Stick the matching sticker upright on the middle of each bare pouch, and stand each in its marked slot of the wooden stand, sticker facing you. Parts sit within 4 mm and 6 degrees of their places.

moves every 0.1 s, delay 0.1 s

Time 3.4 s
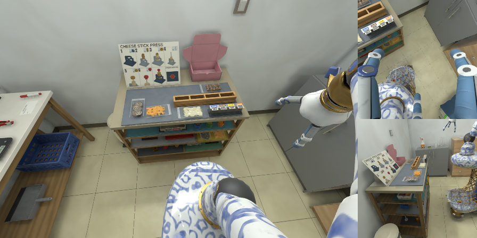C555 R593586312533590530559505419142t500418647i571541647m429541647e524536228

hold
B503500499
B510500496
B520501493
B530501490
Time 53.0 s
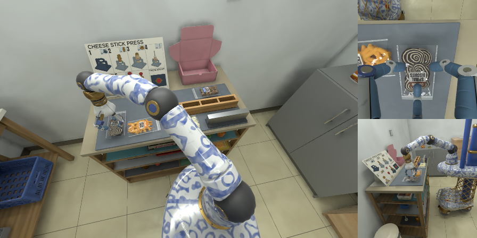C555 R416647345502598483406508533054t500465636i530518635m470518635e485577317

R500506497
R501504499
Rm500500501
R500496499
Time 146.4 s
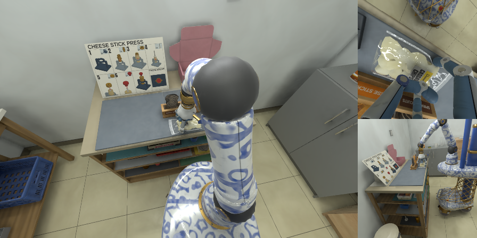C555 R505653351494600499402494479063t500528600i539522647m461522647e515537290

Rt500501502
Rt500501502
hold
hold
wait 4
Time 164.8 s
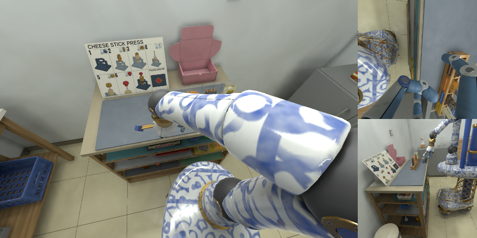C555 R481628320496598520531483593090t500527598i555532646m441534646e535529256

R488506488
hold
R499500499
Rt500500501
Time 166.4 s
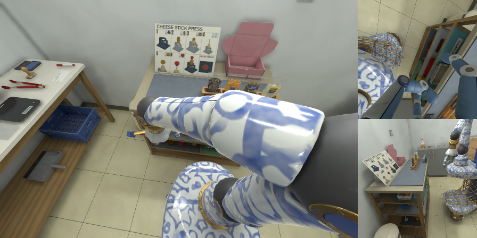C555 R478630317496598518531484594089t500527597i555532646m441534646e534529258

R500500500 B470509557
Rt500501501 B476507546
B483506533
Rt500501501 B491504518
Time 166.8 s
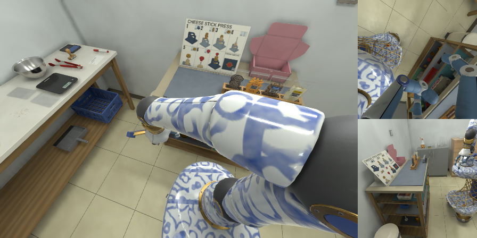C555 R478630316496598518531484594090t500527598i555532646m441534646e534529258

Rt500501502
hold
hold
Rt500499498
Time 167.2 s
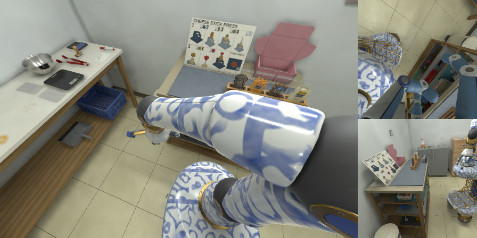C555 R478630316496598518531485594090t500528600i555532646m441534646e534529257

hold
hold
Rt500499499
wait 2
R496506508500501500500
R492515518499502499500t500501501
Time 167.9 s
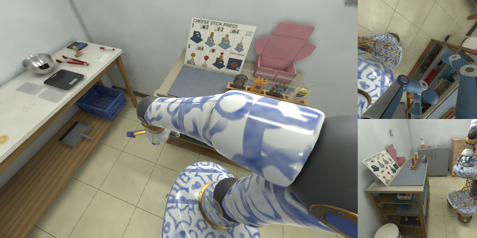C555 R478630317496598518532484594089t500526597i555532646m441534646e534529257

R488526528497504498500
R485534533496506498500t500501501
R484544534496508497500t500501502
R484552533495509497500
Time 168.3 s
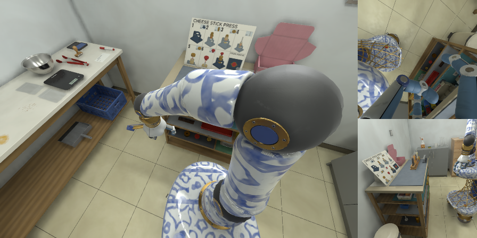C555 R472644330501599512539489591090t500528599i555532646m441534646e523533282

R487557528494511496500
R490561523494512495500t500499498
R493563516495513494500
R495564511495514493500
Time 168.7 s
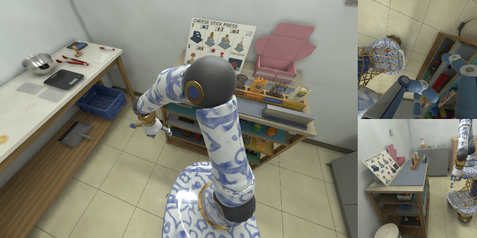C555 R468669339510599501553494584090t500527598i555532646m441534646e508548306

R497565506494514493500t500499499
R499566503494514492500
R502566500495515491500
R504565498495515491500
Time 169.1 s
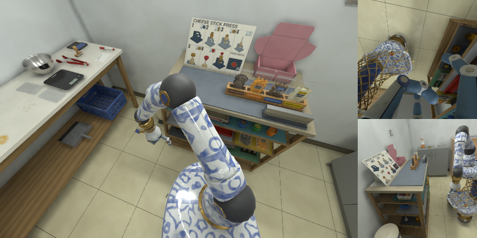C555 R468697340521597488569494572089t500526597i555532646m441534646e494570319

R506565495496514491500t500501501
R508564494496514491500
R510564492497513490500t500501501e486565512
R512563492497513490500t500501501e491567509
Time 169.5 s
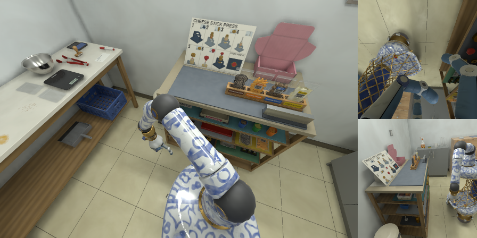C555 R471723337531592476581487557090t500527598i555532646m441534646e486596326

R513563490497512490500t500501502
R514563489498511491500
R515563487498510492500t500499498
R516560487499508492500
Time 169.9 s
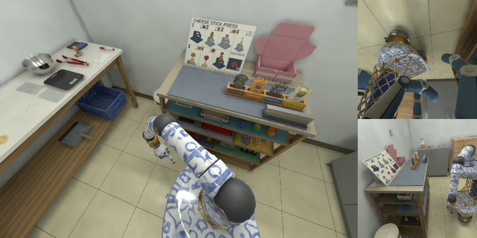C555 R477750332539585465587478544090t500528600i555532646m441534646e484626325

R516554487499507493500
R514547489500505495500
R510535492500503498500
R507523494501501499500
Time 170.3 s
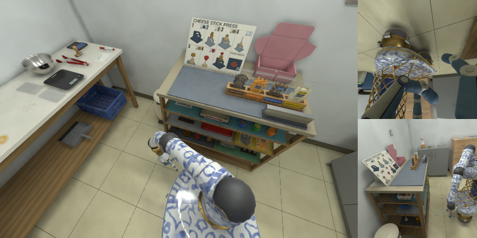C555 R484769327543581460588471538090t500527597i555532646m441534646e488651318

R504511497
R501504499t500500501
R500500501500500500500
Rt500501501
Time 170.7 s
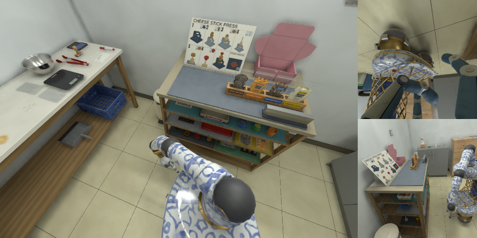C555 R485772326544581461588470537090t500527598i555532646m441534646e489654317

R500500500t500501502
R501500500500501500500t500491518i479488500m525486500
R510497501502503501500t500459541i484490500m520489500
R521494502505507501500t500427544i492495500m511494500
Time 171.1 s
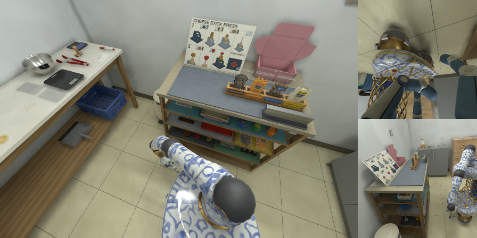C555 R486772326543581460589470535061t500517617i542524647m457525647e489652319

R532491502511517501500t500429530i506504500m495503500
R540489500516526501500t500446510i513508500m487507500
R541489497517532502500t500470501i515509500m485509500
R540492495517534503500t500478498i516509499m484509499
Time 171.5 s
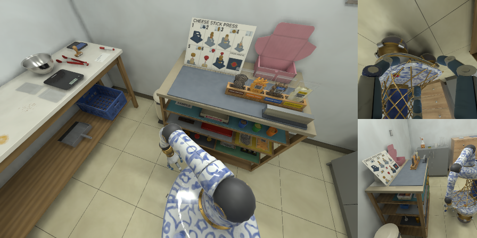C555 R500769327529589466595468498102t500442648i552530647m449530647e492633330

R538495493515535504500t500483499i516509500m484509500
R537497490513536505500t500484500i515508500m485508500
R536499487510537505500
R536501484509537506500t500493500
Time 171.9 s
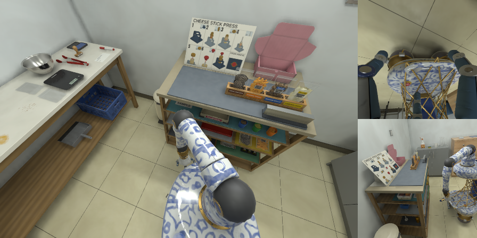C555 R515767323508596474581479445142t500421647i571540647m429540647e509625340

R536503482507535506500t500495499
R534505480505531506500t500498499
R527506482502523505500
R519505486501513504500t500501500
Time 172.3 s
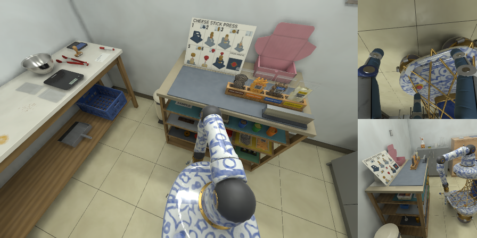C555 R527769317492598481553488416142t500417647i571541647m429541647e534626344

R510503492e521506497
Re503503499
hold
hold
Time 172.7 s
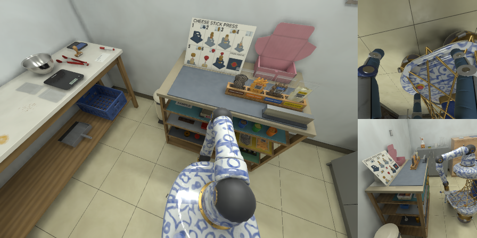C555 R530770315488598483547490412142t500418647i571541647m429541647e547629343

R501509501497500501500
R502520502495500502500
R503528502494500503500
R503531502494500503500
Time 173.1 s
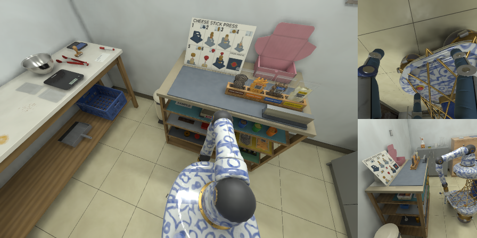C555 R530775315486597478547487413142t500418647i571541647m429541647e548633342

R503528502496500502500
R502523502498500502500
R501519501499500501500
R500518500
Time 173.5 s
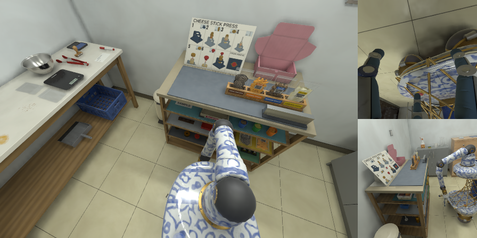C555 R531786315483595473548484414142t500418647i571541647m429541647e551645338

R500517500
R500515501500500500500
R500509500
hold
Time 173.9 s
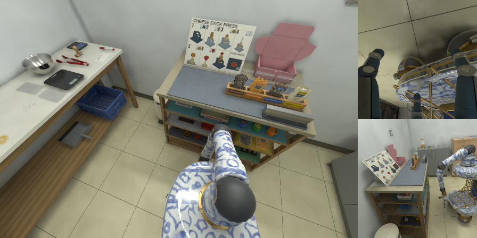C555 R531793315483594472548483414142t500418647i571541647m429541647e550653334

R500500501
hold
R500500500
R499502500
R499505499
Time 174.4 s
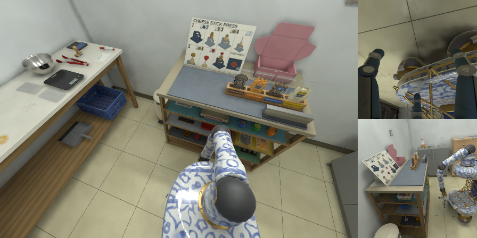C555 R531794315483594472548483414142t500418647i571541647m429541647e550653334

R499506499
R499505499501500500500
R499504500
R499503500
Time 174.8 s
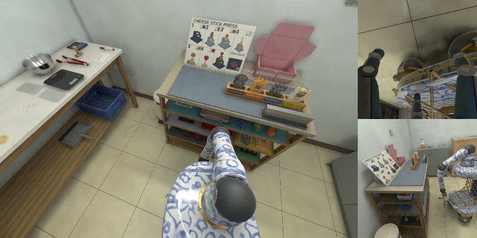C555 R531796315483595473548484414142t500418647i571541647m429541647e550655333

hold
hold
R500500500
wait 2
Rm496503498
Rm494504496
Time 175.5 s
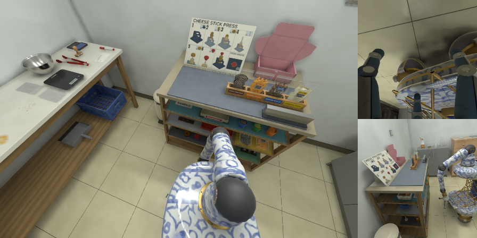C555 R531796315483595473548484414142t500418647i571541647m428541647e550656333

hold
hold
hold
hold
hold
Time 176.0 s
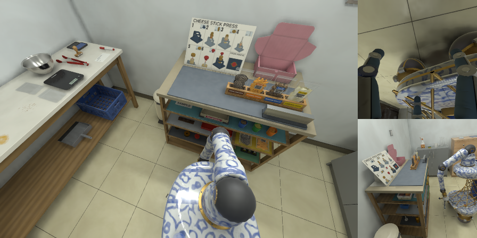C555 R531796315483595473548484414142t500418647i571541647m423545643e550655333

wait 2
R500501500
R500503500
R500504499499499501500
R500503499
hold
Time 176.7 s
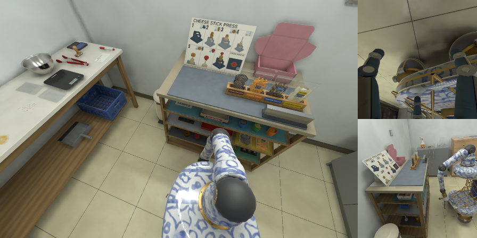C555 R531798315482594472548484414142t500418647i571541647m423545643e550657332

hold
hold
Rm506496504
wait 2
Rm503499501
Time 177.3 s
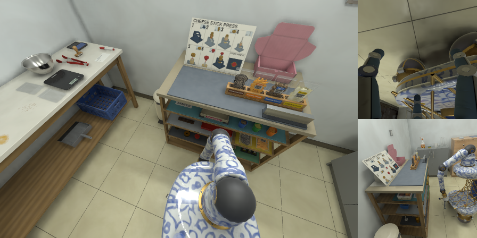C555 R531798315482594472549484414142t500418647i571541647m427542646e550657332

hold
hold
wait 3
Rm492504496
hold
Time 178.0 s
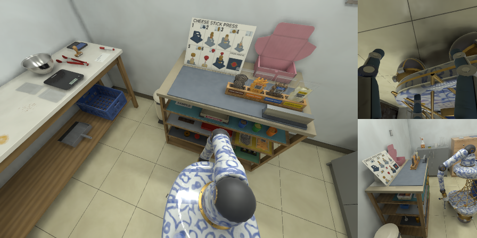C555 R531798315482594472549484414142t500418647i571541647m429541647e550657332

Rm493504496
hold
hold
hold
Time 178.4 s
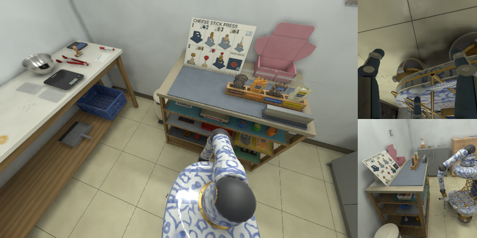C555 R531798315482594472549484414142t500418647i571541647m421546642e550657332

hold
hold
hold
R500501500
R500502500
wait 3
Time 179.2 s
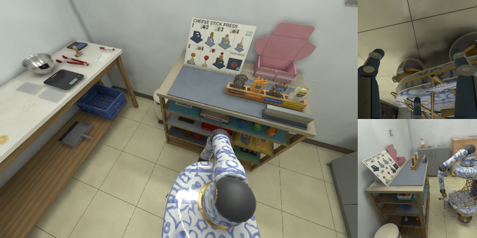C555 R531798315482594472549484414142t500418647i571541647m421546642e550658332

Rm508495505
hold
Rm507496504
hold
Rm505498501
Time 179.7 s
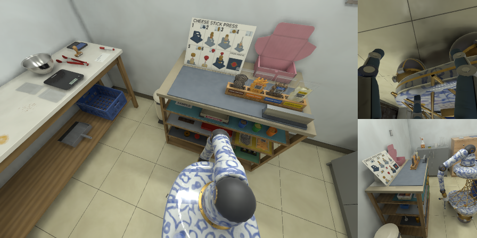C555 R531798315482594472549484414142t500418647i571541647m427542646e550658332

hold
Rm505497501
Rm505497502
Rm504497502
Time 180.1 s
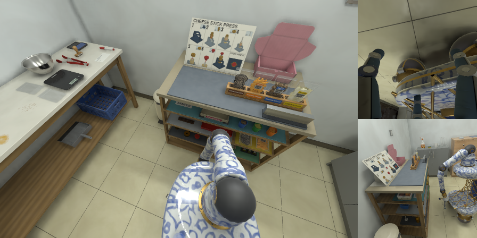C555 R531798315482594472549483414142t500418647i571541647m430541646e550658332

Rm503497503
hold
hold
R500500500501500499500m503497502
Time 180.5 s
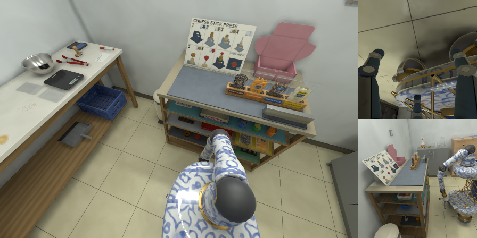C555 R531798315482594471549483414142t500418647i571541647m429541647e550658332

R500500500502499499500m502498502
R500500500502498499500m502498501
R501500499501497499500m501499500
R501500499500495499500m496503497
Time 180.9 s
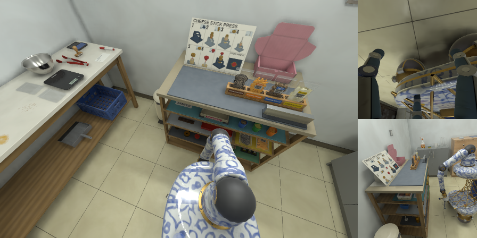C555 R531798315483595472551484415142t500418647i571541647m428540647e549657332

R501500499500493499500m496505496
R501500499501492500500m496506496
R502500499501493500500m498505497
R502500500500493500500m502501500
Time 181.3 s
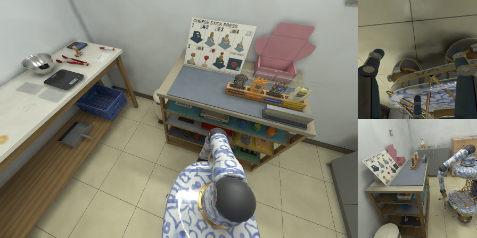C555 R531798315486595471559484421142t500418647i571541647m425545643e546657333

R501500500500494500500m507496503
R500500499500495500500
R500500499500497500500
hold
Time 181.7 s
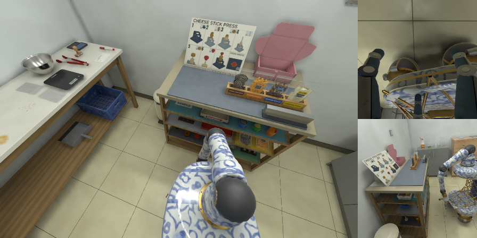C555 R532798314489595470564484425142t500418647i571541647m430542646e545657333

hold
hold
R500498500500499500500
R499497499
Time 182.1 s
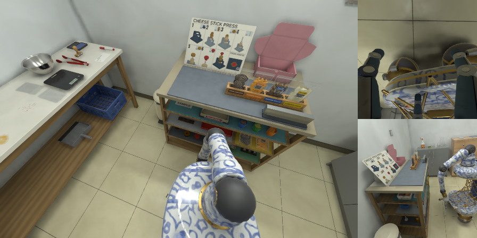C555 R532798314489595470565484426142t500418647i571541647m431542646e544657333

R498497498
R497498497
R496499497
R496499497
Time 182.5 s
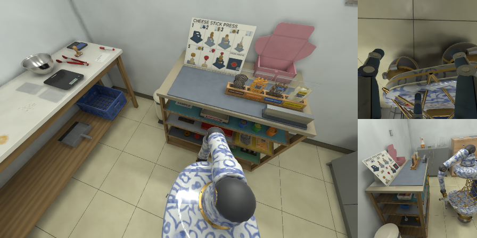C555 R531797313489595470565484426142t500418647i571541647m431542646e543656334

R498499498499500500500
R499499499
hold
hold
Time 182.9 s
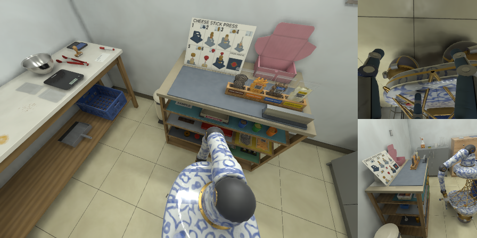C555 R530797313489595469565484426142t500418647i571541647m431542646e543656334

hold
R500498500
R500495500
R500494501
R499494502
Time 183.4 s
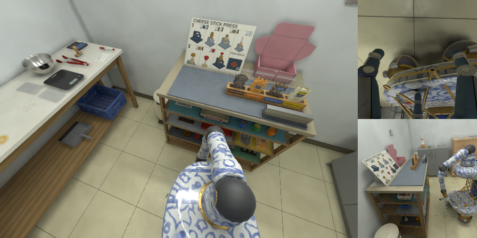C555 R530795313489595469565484426142t500418647i571541647m431542646e543654334

R499495501
R499495501
R499495502
R499495502
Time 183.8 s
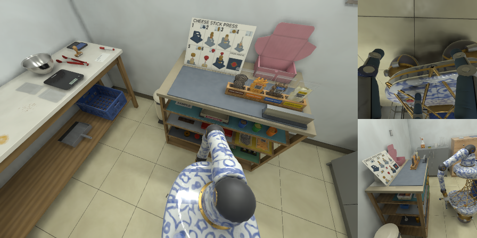C555 R530793314489595469565484426142t500418647i571541647m431542646e543652336

hold
R500498500
hold
hold
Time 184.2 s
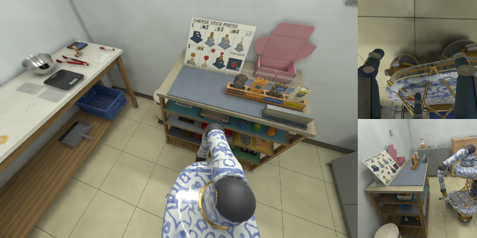C555 R529792314489595469565484426142t500418647i571541647m431542646e542651336

R499496501
R499491502501501500500
R498489503
R498489503
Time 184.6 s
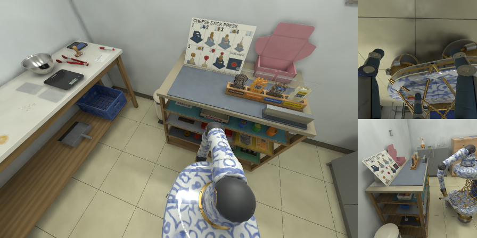C555 R529790314489595470565484425142t500418647i571541647m431542646e542649337

R498490503
R499490505
R499490505
R498489506
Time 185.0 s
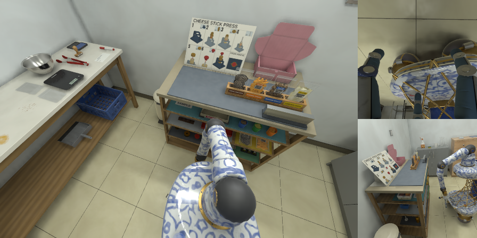C555 R528785316489595470565484425142t500418647i571541647m431542646e542644339

R497487508
R497485513
R497484517e500485505
R496483519e500484505
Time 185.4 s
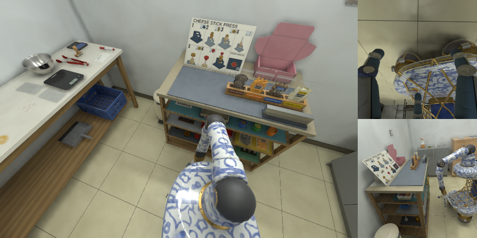C555 R527779321489595470565484425142t500418647i571541647m431542646e541638341

R496483520
R496483520
R496483521
R496484521
